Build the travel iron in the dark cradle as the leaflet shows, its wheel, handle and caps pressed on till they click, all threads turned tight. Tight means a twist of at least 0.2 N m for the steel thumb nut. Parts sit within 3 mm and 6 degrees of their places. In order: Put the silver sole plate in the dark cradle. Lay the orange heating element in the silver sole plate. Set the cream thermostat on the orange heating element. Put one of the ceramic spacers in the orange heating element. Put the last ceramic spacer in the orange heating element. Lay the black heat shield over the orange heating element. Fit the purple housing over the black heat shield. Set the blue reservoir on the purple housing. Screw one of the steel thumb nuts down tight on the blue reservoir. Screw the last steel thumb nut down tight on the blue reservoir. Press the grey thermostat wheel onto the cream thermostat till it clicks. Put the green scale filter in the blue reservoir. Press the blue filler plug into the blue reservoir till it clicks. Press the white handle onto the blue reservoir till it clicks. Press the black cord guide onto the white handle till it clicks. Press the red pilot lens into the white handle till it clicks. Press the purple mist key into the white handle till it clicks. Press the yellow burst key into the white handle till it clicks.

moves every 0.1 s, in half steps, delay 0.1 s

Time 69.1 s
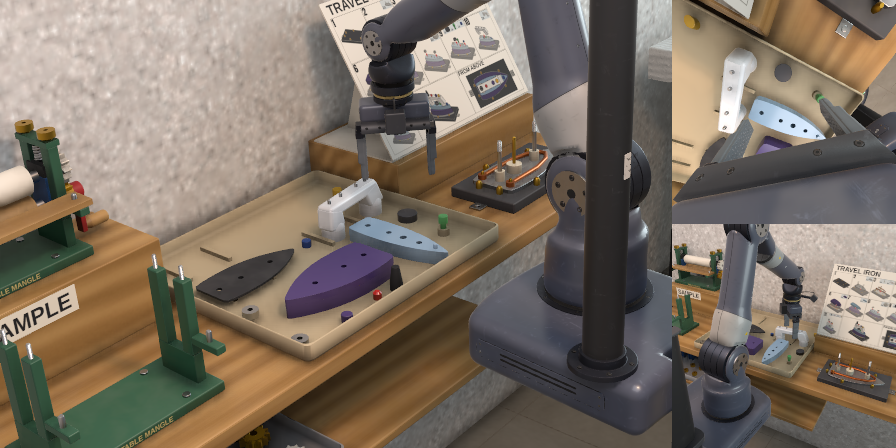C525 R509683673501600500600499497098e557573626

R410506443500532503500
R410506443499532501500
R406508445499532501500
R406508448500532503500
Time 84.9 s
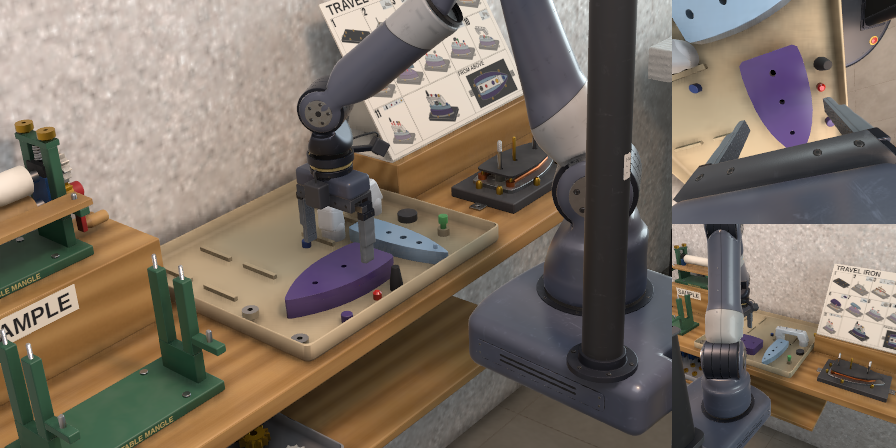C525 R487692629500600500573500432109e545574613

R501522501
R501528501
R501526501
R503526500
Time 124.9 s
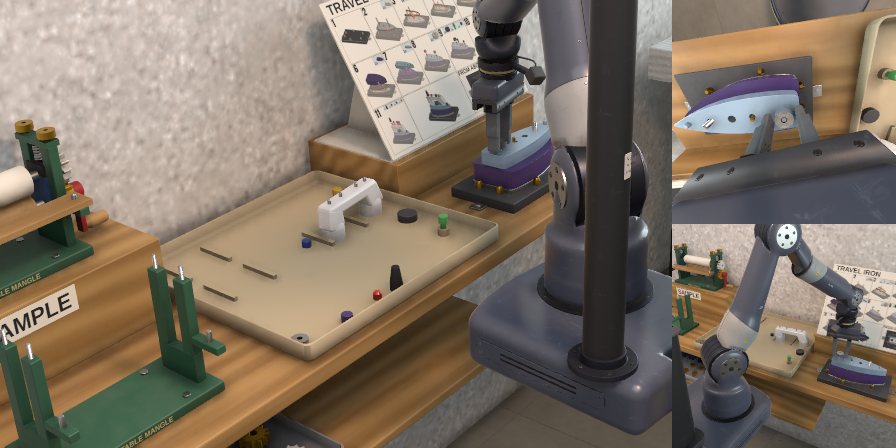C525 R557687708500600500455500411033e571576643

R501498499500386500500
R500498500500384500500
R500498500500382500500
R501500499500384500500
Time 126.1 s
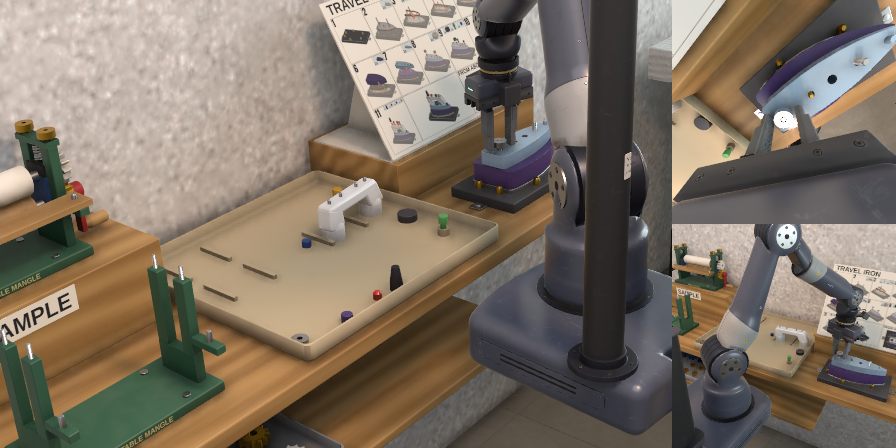C525 R557687708500600500584500554033e571576643

R501498499500384500500
R501498499500384500500
R500500500500384500500
R500500500500384500500
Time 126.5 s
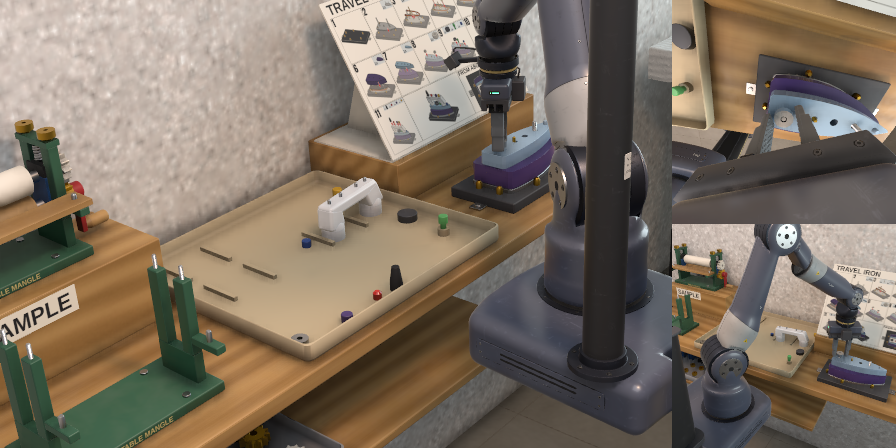C525 R557687708500600500513500599033e571576643

R501498499500384500500
R501498499500382500500
R501498499500384500500
R500500500499382499500
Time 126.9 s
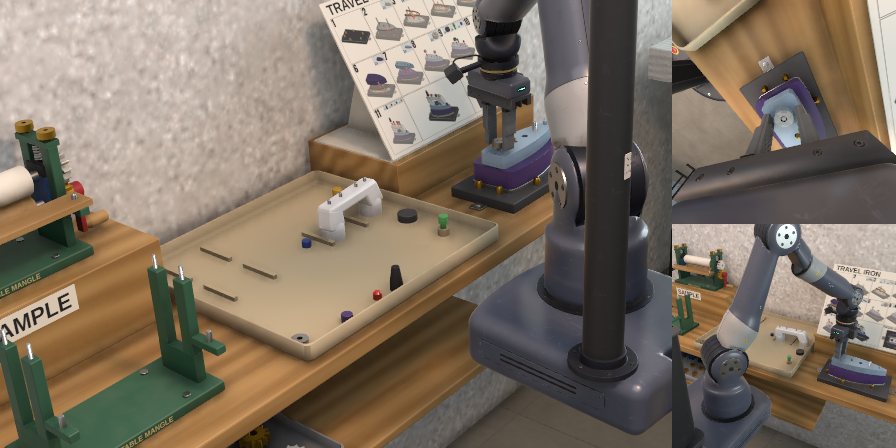C525 R557687708500600500432500574033e571576643

R500500500500392500500
R500500500500430500500
R501498499
hold
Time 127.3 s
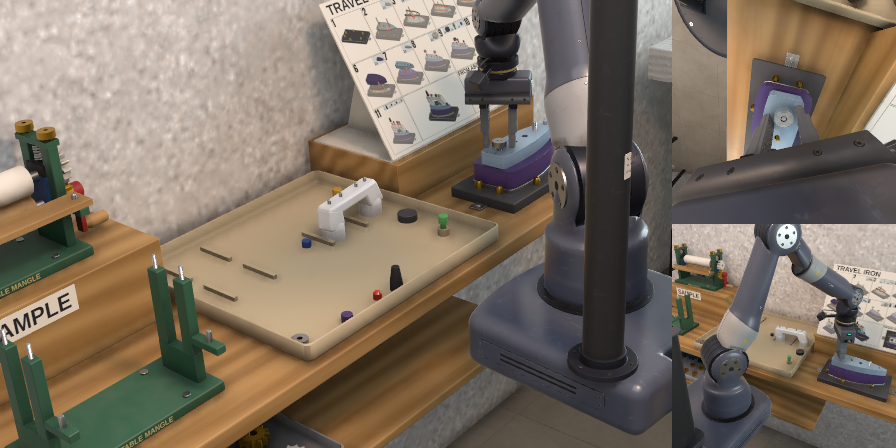C525 R557687708500600500402500520033e571576643

hold
R501500499500500500483
hold
hold
hold
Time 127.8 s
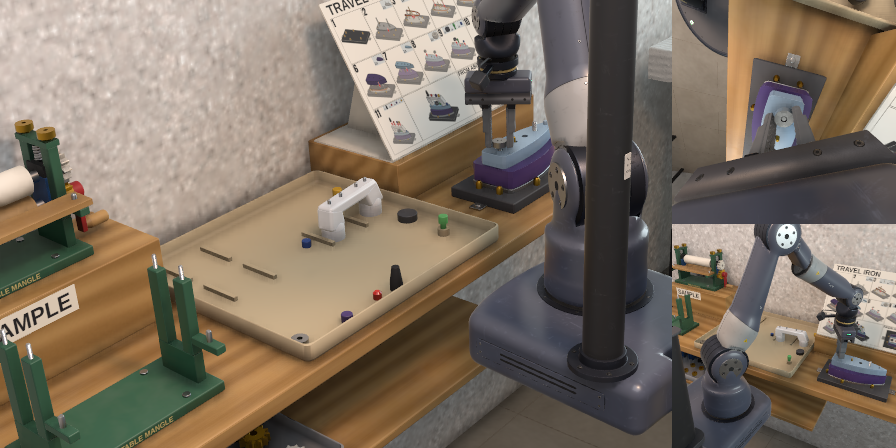C525 R557687708500600500402500520026e571576643

R500498500500508500500
R500498500500548500500
R500498500500592500500
R501498499500612500500
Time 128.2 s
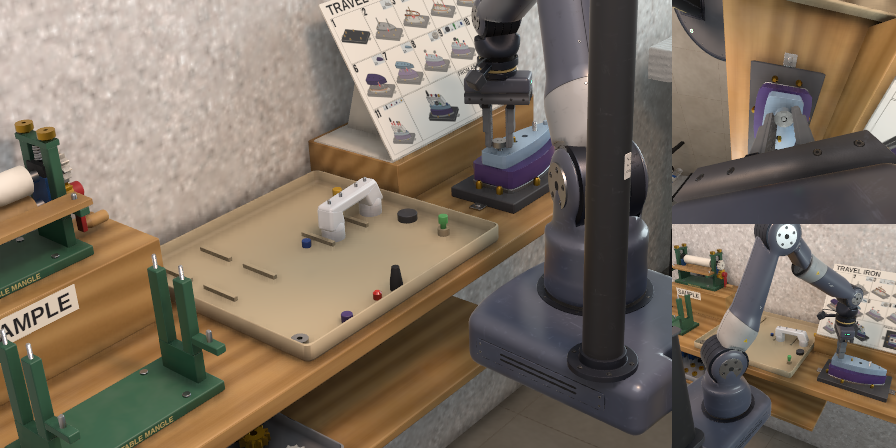C525 R557687708500600500406500535025e571576643

R501498499500614500500
R501500499500616500500
R500500500501616499500
R500498500501618499500
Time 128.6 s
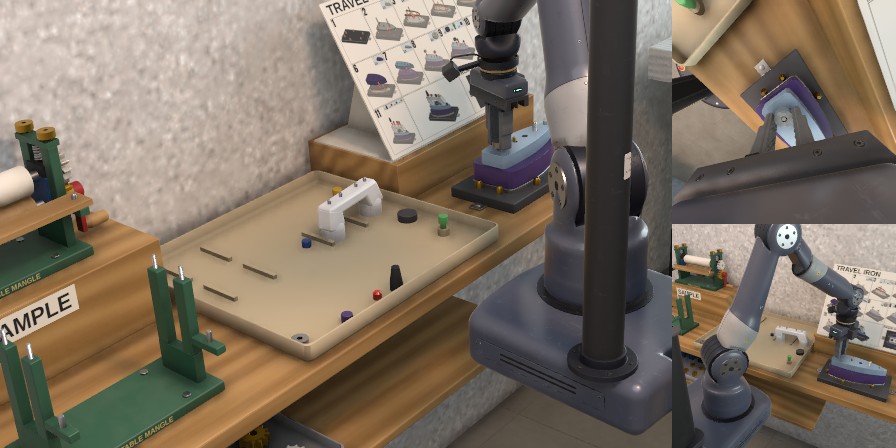C525 R557687708500600499464501593025e571576643

R500498500500618500500
R500498500501616501500
R500498500503616500500
R500498500501618499500
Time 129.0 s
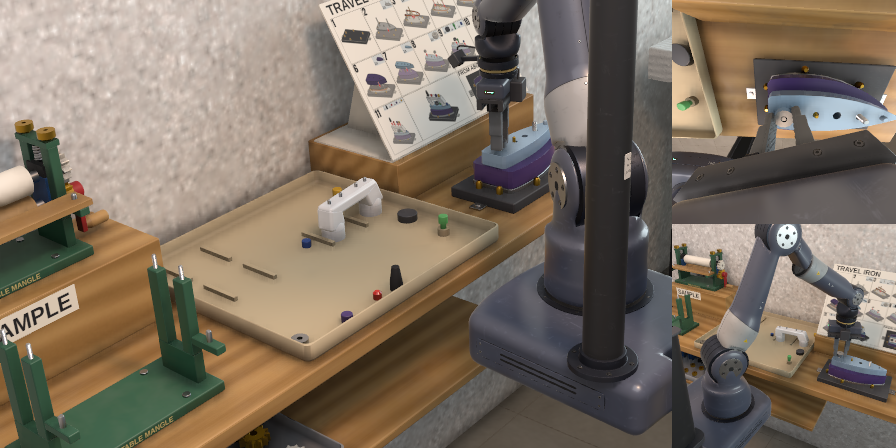C525 R557687708500600499548501588025e571576643

R500498500500618500500
R500500500500616500500
R500500500501616499500
R500498500501616499500
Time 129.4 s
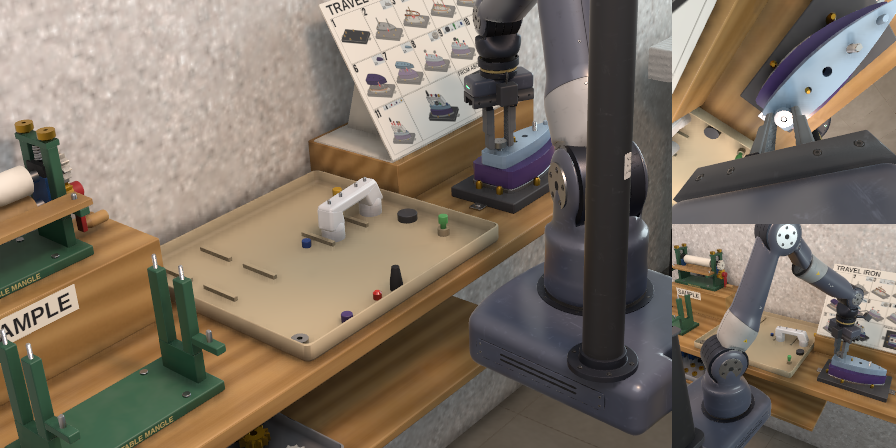C525 R557687708500600499598500519025e571576643

R500500500501616499500
R500500500500618500500
R501500501500616500500
R501500501501616499500
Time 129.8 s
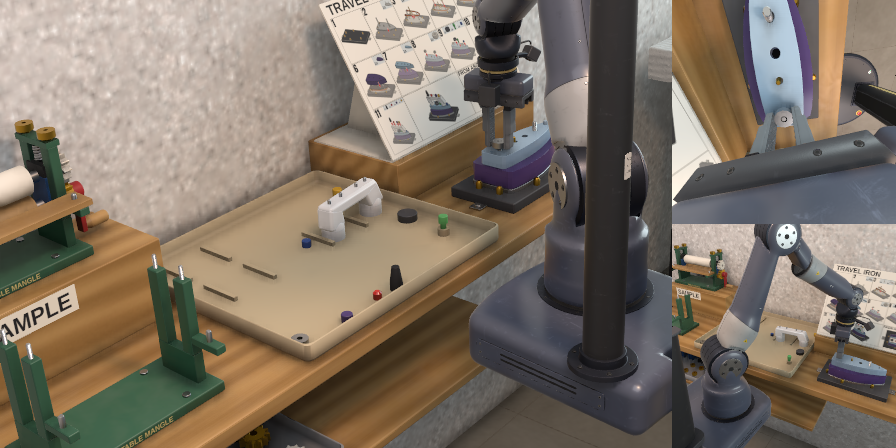C525 R557687708500600500577500436025e571576643

R503500500501616499500
R501500499500616500500
R501500499500616500500
R501498499501618499500
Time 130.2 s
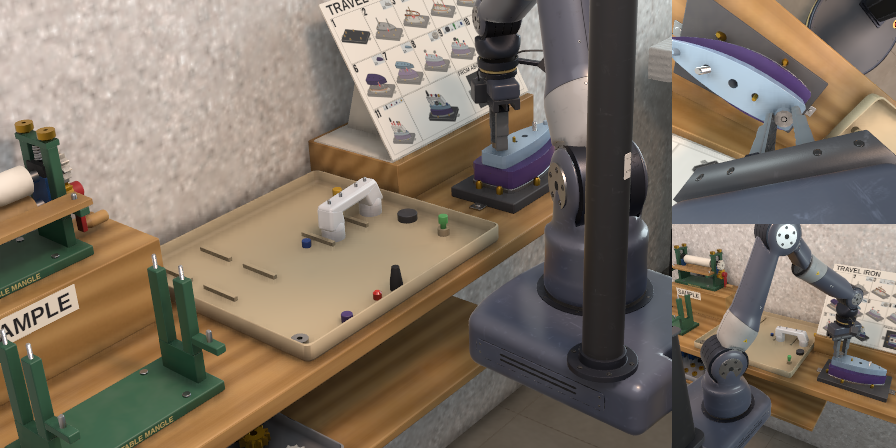C525 R557687708500600500502500400025e571576643

R501498499501608499500
R501498499500566500500
R501498499500524500500
hold
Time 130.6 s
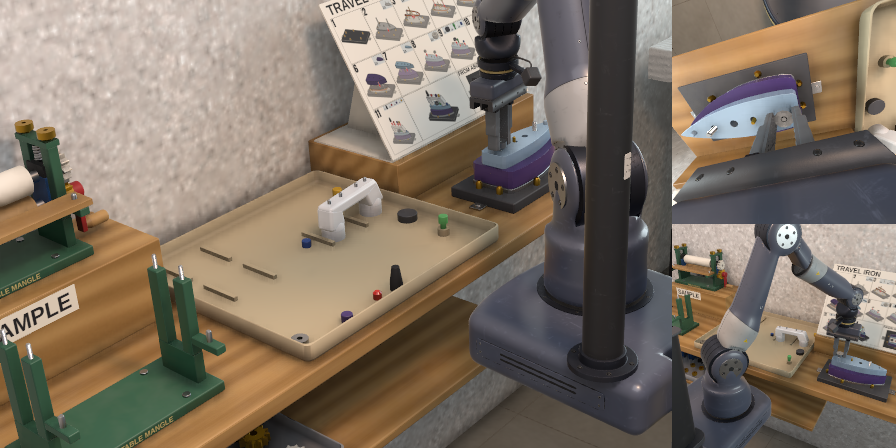C525 R557687708500600500435500424025e571576643

hold
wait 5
R501498499501500499510
R501498499501500499509
hold
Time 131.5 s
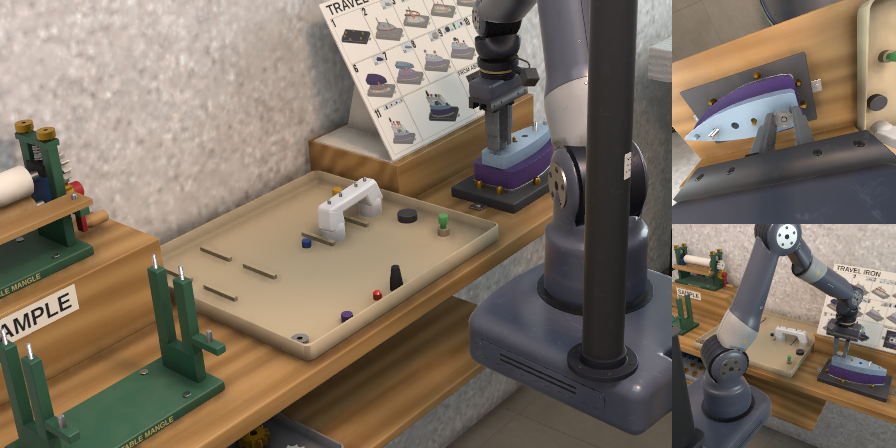C525 R557687708500600500433500425026e571576643

hold
R501500499500474500500
R501498499499428501500
R501498499499396501500
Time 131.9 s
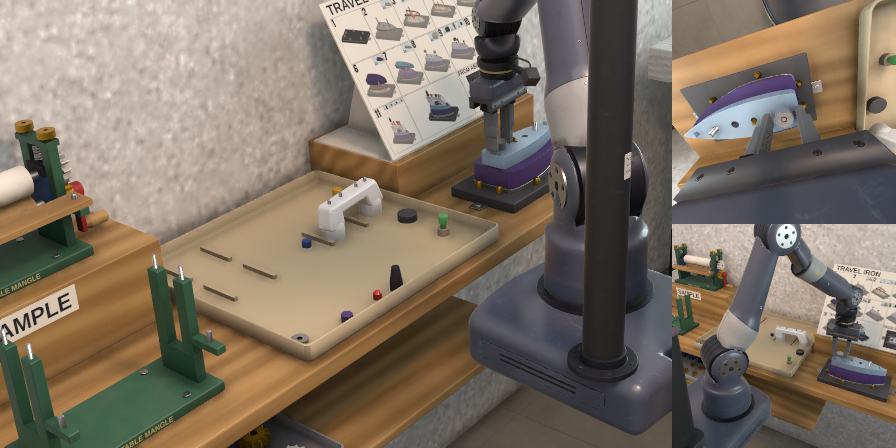C525 R557687708500600500440501420035e571576643

R500500500500384500500
R500500500500384500500
R500500500500382500500
R501498499500382500500
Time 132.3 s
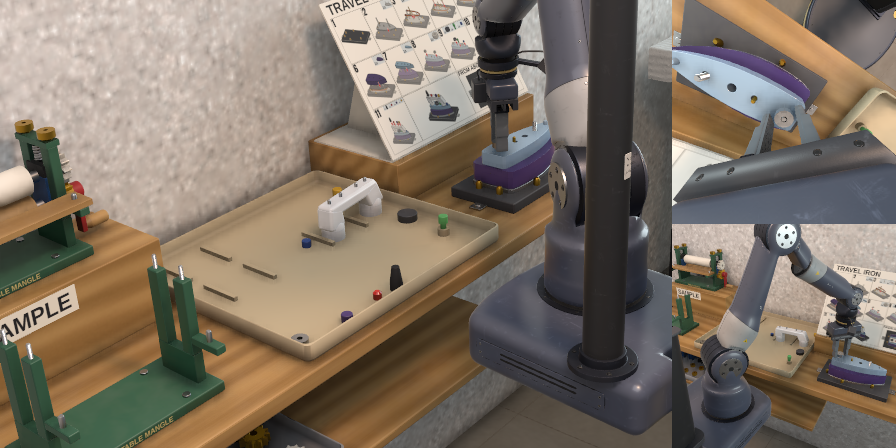C525 R557687708500600500516500401034e571576643

R501498499500382500500
R501500499500386500500
R500500500500384500500
R500500500499384499500
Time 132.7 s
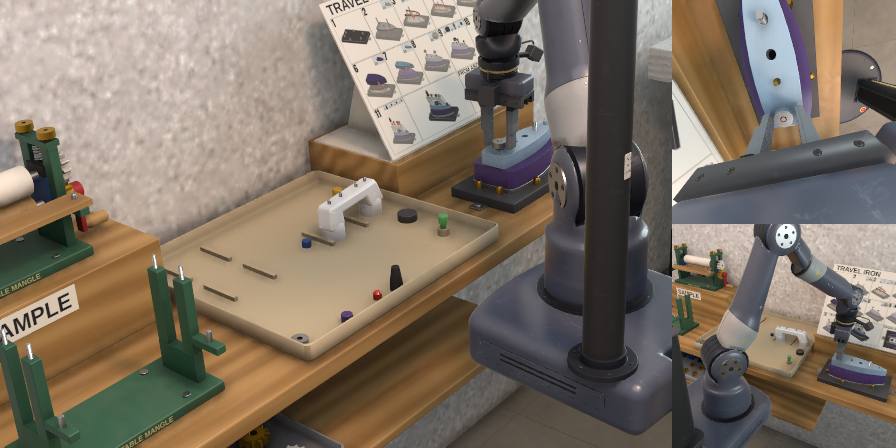C525 R557687708500600500586500450034e571576642

R500498500499384499500
R501498499499384501500
R501500499499384501500
R501500499500384500500
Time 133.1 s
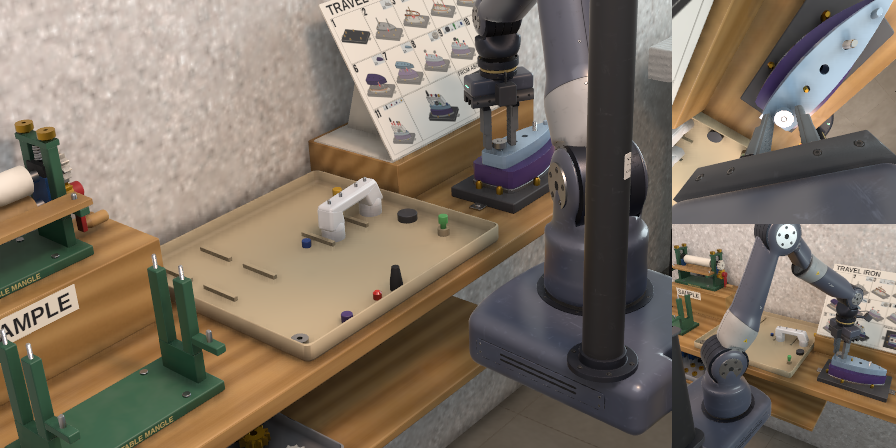C525 R557687708500600500594500534034e571576643

R500500500500382500500
R500498500500384500500
R501498499500384500500
R501498499500384500500
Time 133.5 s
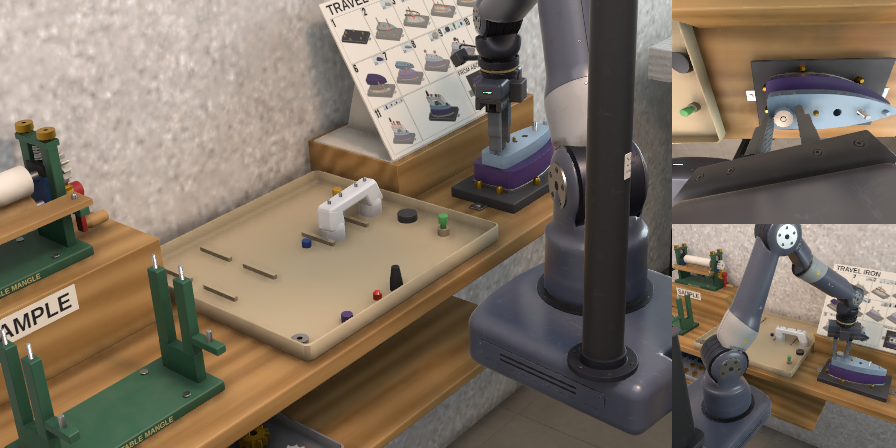C525 R557687708500600500535500594034e571576643

R501500499500384500500
R500500500500384500500
R500500500500384500500
R500500500500384500500
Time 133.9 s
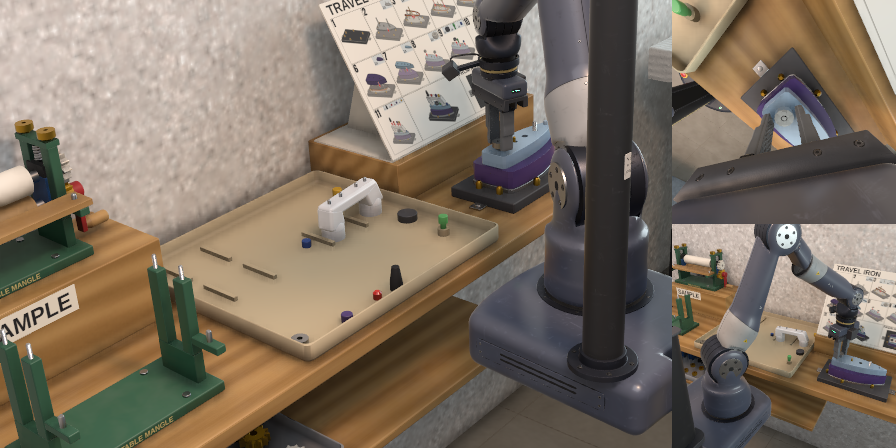C525 R557687708500600500450500587034e571576643

R501500499500384500500
R501498499500412500500
R501498499500458500500
hold
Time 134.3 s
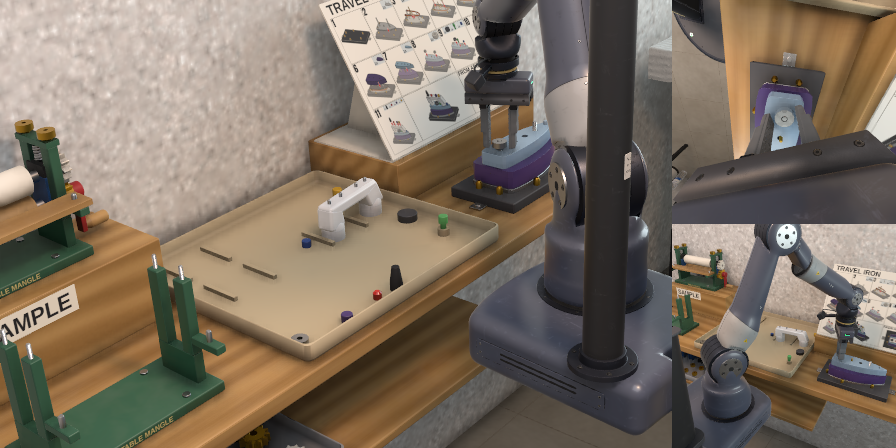C525 R557687708500600500403500525034e571576643

hold
R500500500500500500483
hold
hold
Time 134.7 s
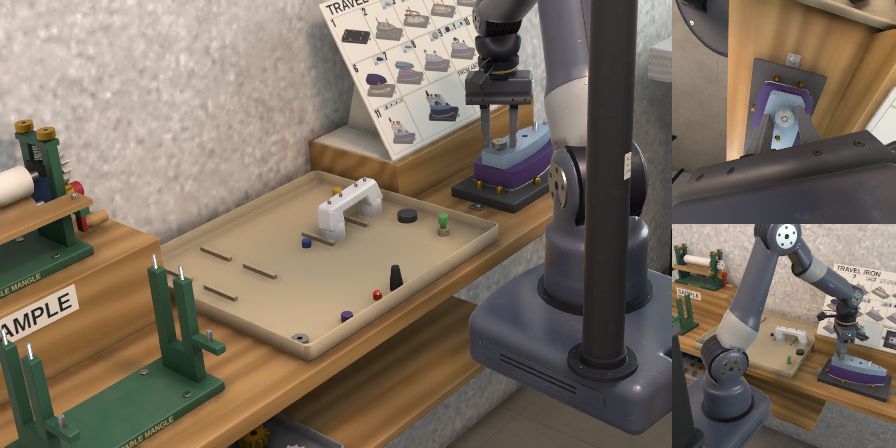C525 R557687708500600500402500520031e571576643

hold
R501498499500508500500
R501498499500548500500
R501498499500592500500
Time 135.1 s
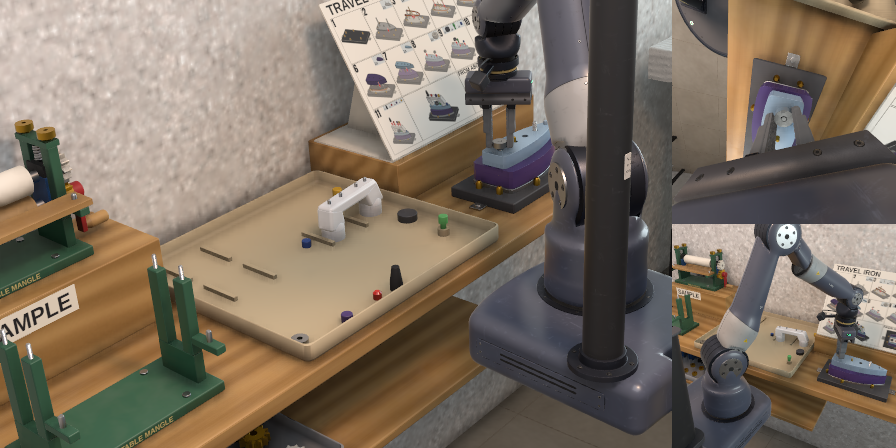C525 R557687708500600500402500522025e571576643

R501498499500612500500
R500498497500616500500
R500498497500616500500
R500498500500618500500
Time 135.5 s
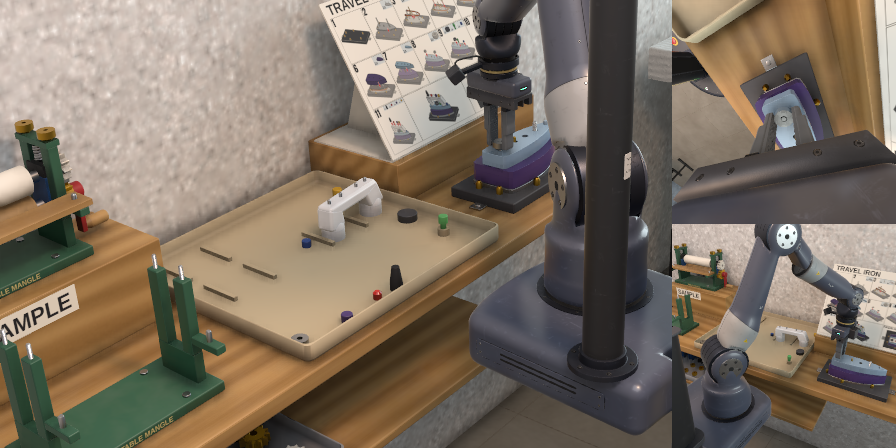C525 R557687708500600500444500583025e571576643

R500498500501618499500
R500498500501616499500
R501498499500616500500
R501498499501618501500
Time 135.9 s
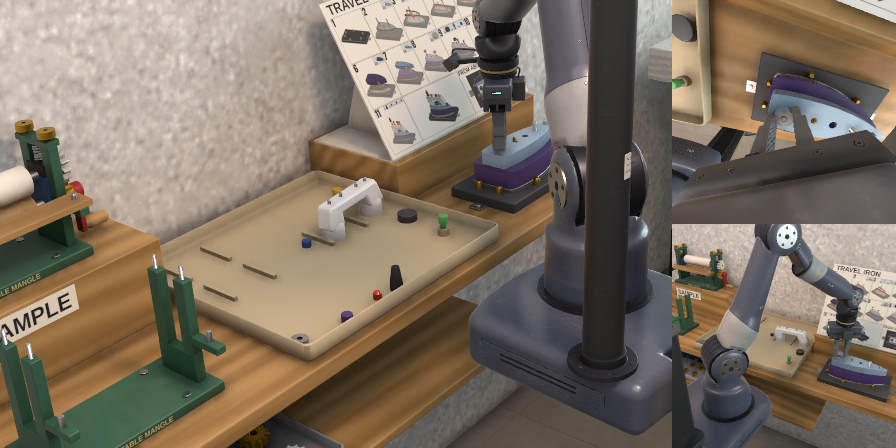C525 R557687708500600499528500596025e571576643

R500498500503616500500
R500498500501616499500
R500498500500616500500
R501498499500618500500
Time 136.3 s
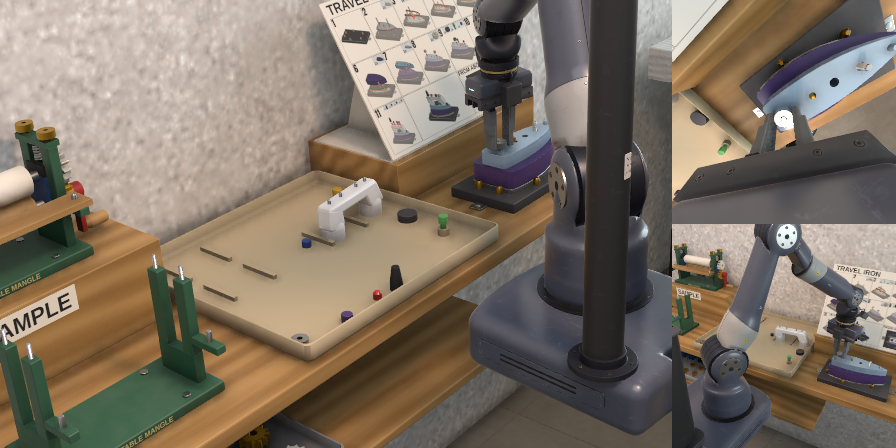C525 R557687708500600500592500540025e571576643

R501498499500616500500
R501498499501616499500
R501498499501618499500
R501498499500616500500
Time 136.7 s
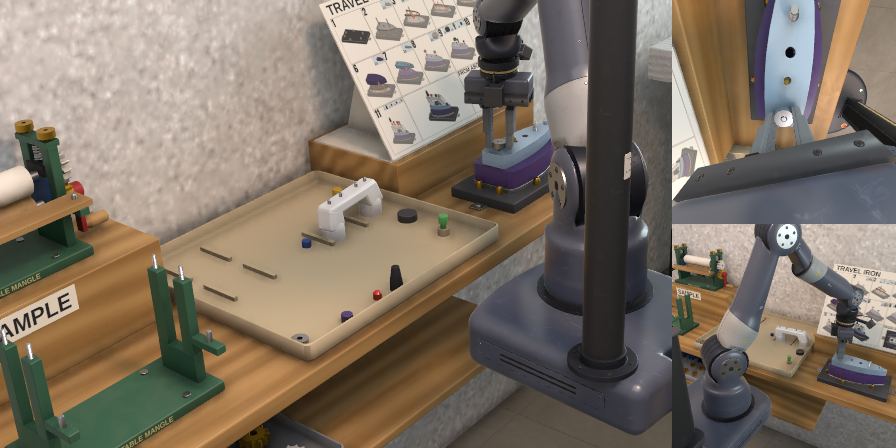C525 R557687708500600500589500455025e571576643

R501498499500616500500
R501498499500616500500
R501498499501616499500
R501498499501616499500
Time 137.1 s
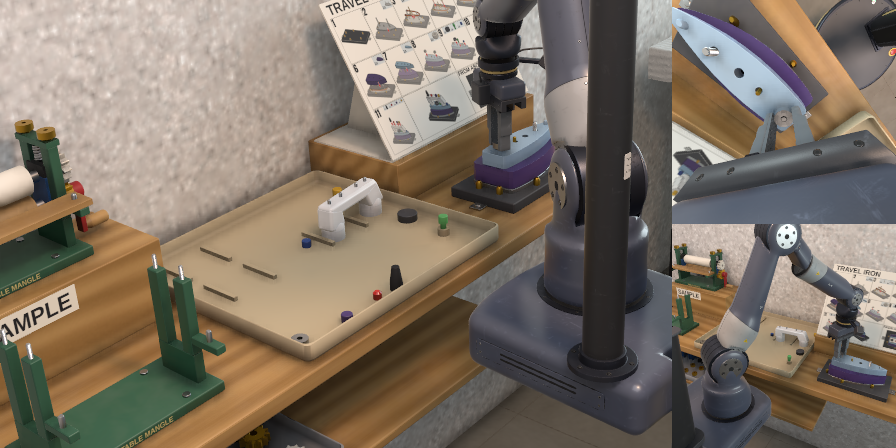C525 R557687708500600500523500403025e571576643

R501498499500616500500
R501498499501608501500
R500498500500568500500
R500498500500526500500
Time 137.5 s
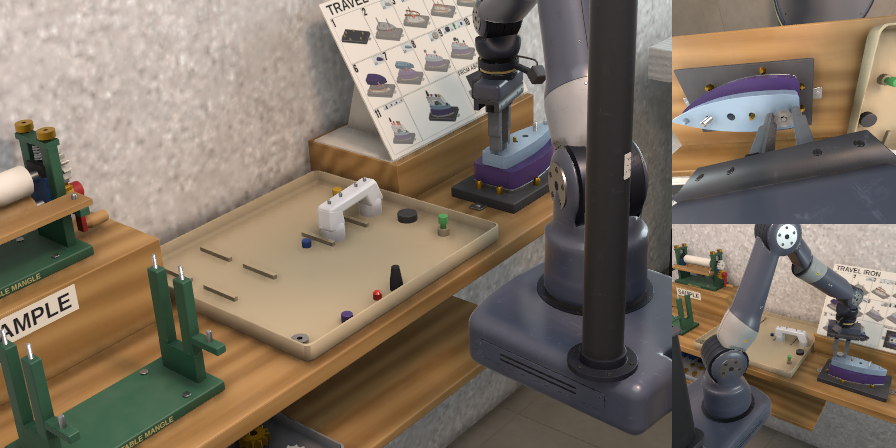C525 R557687708500600500443500418025e571576643

hold
hold
R501498499500500500510
R501498499500500500508
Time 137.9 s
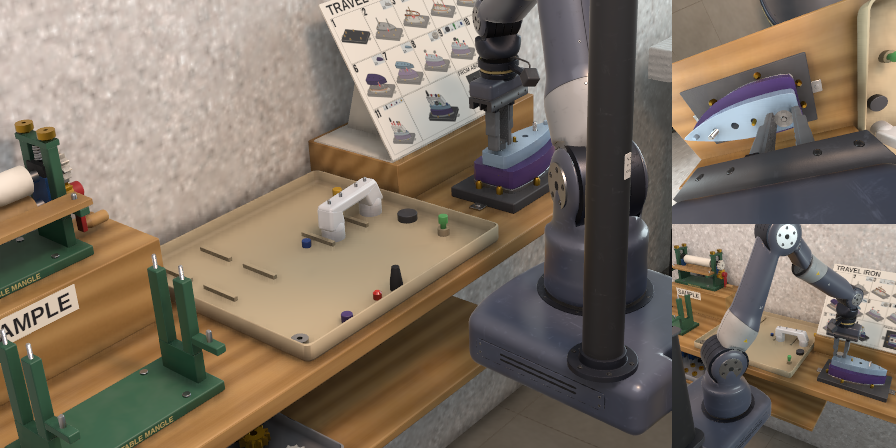C525 R557687708500600500433500425025e571576643

hold
hold
R500500500500474500500
R500500500500426500500
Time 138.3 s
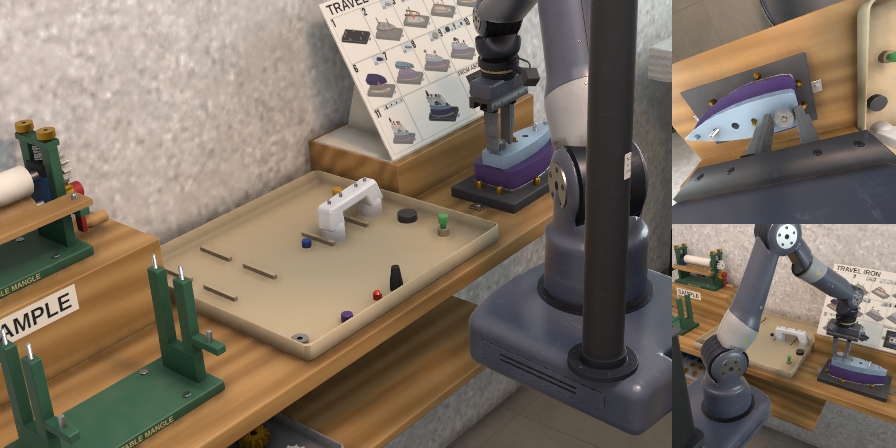C525 R557687708500600500435500424033e571576643

R501500499500396500500
R501500499500386500500
R501498499500382500500
R500498500500382500500
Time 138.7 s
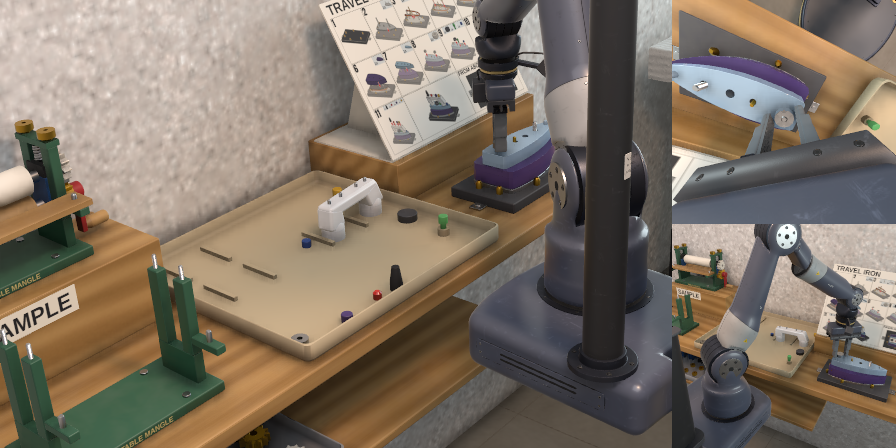C525 R557687708500600500506500400033e571576643

R500500500500384500500
R500500500499382501500
R500500497499386501500
R501498499500386500500
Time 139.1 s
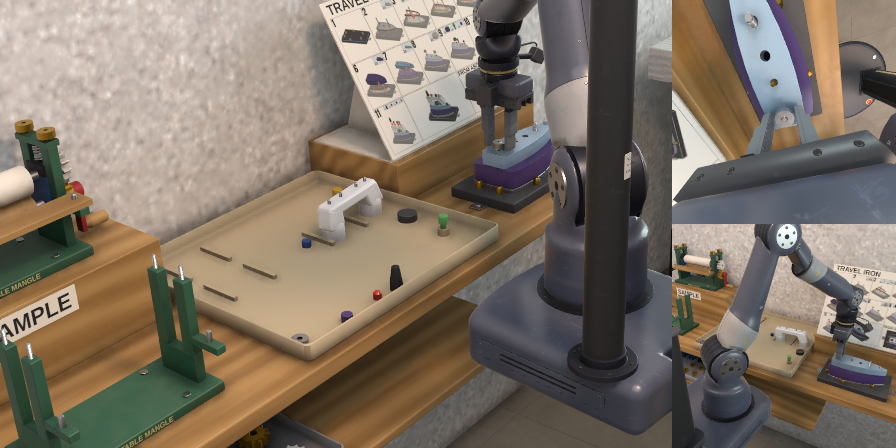C525 R557687708500600500581500441033e571576643

R501498499500384500500
R500500500500384500500
R500500500500384500500
R501498499500384500500
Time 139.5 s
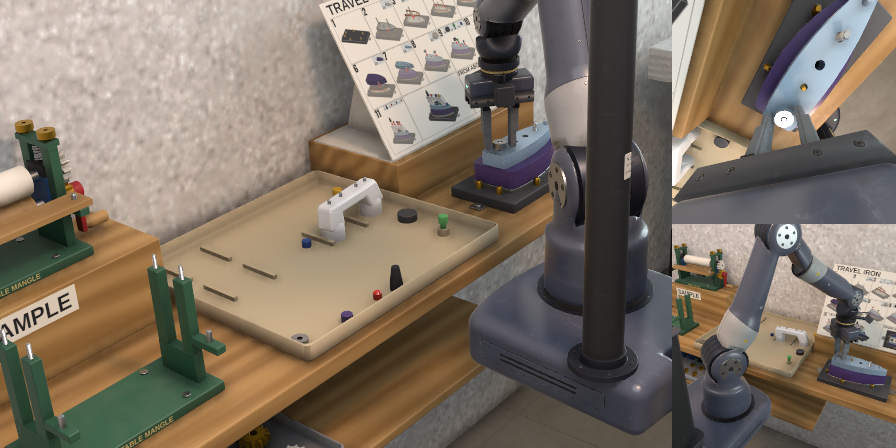C525 R557687708500600500597500524033e571576643

R501498499500384500500
R501500499500384500500
R500500500500386500500
R500500500500384500500
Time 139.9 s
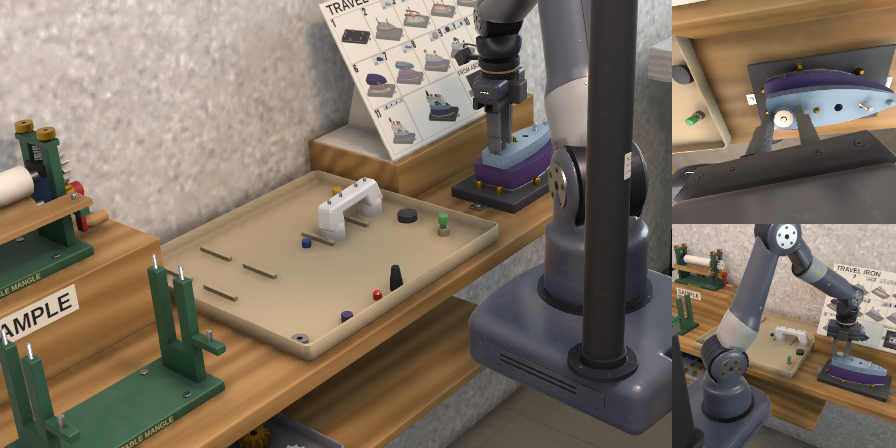C525 R557687708500600500544500590033e571576643

R500500497500384500500
R500498497500384500500
R500498500500382500500
R501500501500386500500
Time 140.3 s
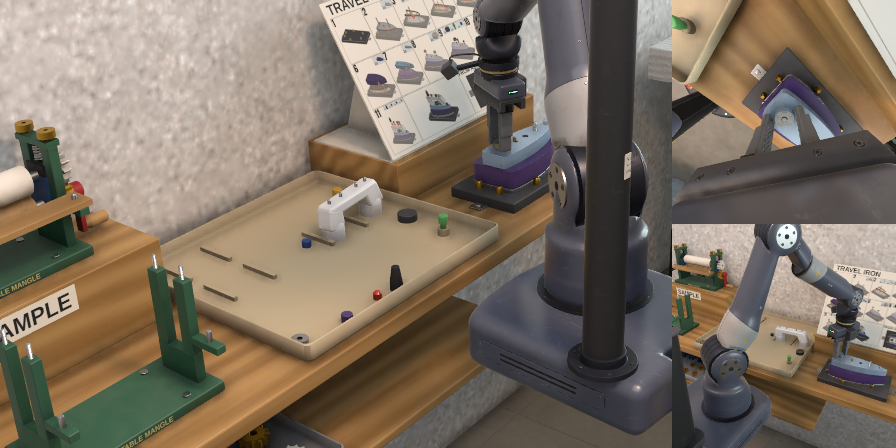C525 R557687708500600500459500591033e571576643

R501500499500386500500
R501498499500384500500
R501498499500408500500
R500500500500456500500
